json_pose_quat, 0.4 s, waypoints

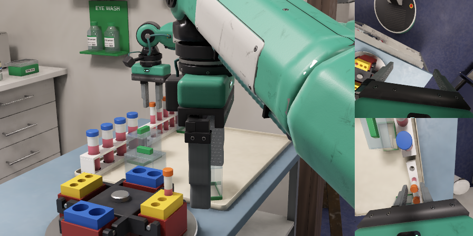R 670 -541 980, -1 0 -100, 96 -30 -1, 34. L 379 327 1133, 0 0 -100, 0 100 0, 110. Base. Camera 306 843 1354, 20 -94 -28, -98 -20 -2
{"right": {"position": [0.670, -0.541, 0.980], "rotation": [0.003, -0.805, -0.593, 0.005], "gripper": 0.034}, "left": {"position": [0.379, 0.327, 1.133], "rotation": [0.001, 0.000, -1.000, -0.001], "gripper": 0.110}, "base": [0.000, 0.000, 0.000]}

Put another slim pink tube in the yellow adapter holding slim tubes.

{"right": {"position": [0.671, -0.541, 0.980], "rotation": [-0.001, -0.806, -0.592, 0.005], "gripper": 0.000}, "left": {"rotation": [0.000, 0.000, -1.000, -0.001]}}
